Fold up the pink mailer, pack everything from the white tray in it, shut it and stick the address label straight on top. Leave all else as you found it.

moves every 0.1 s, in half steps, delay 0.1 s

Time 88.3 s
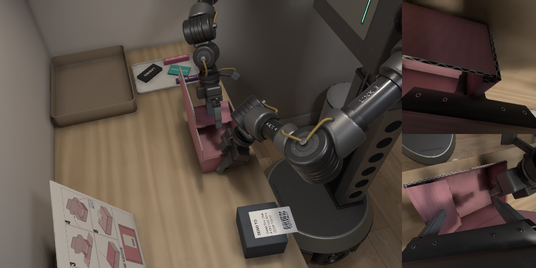C550 R504720452510591459521458412109e503642540 L506740418453588489523500403009e554658367

R479436583471500493500e516480634
R476464595474500493500e530494633
R478496596477500493500e540508620
R480530582480500495500
R485556564484500497500
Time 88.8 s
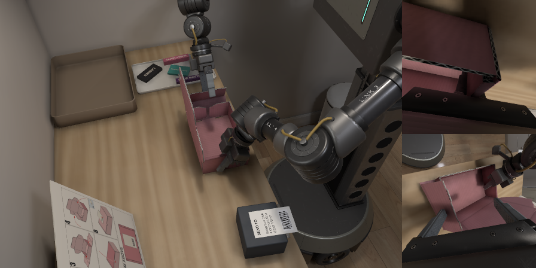C550 R499708471515579440518439423110e508639570 L506740418453588489523500403009e554658367

R492570536487500496500
R498568509489500498500
R503540481483500495500
R508506464477500495500
R509480454480500495500
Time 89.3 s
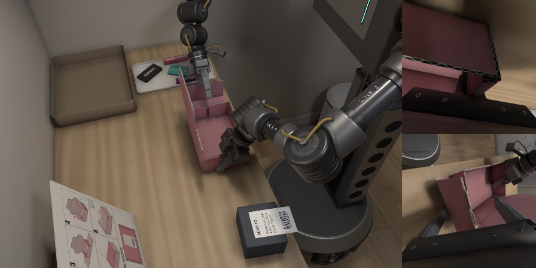C550 R497722478518569430516428432110e515649577 L506740418453588489523500403009e554658367

R510472453487500496493
R508472459
R506480470497502500482e492494490
R502490486
R500500497500500500485
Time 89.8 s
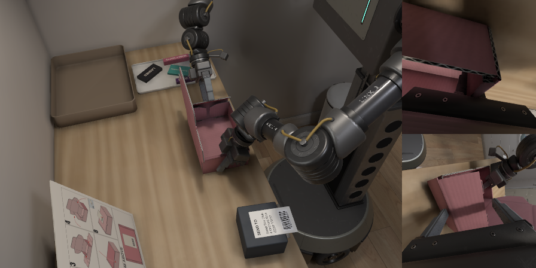C550 R500716468519562424514421440095e515652574 L506740418453588489523500403009e554658367

R497510506
R499510504499500499487
R499512507
R500510506497500500487
R499514507
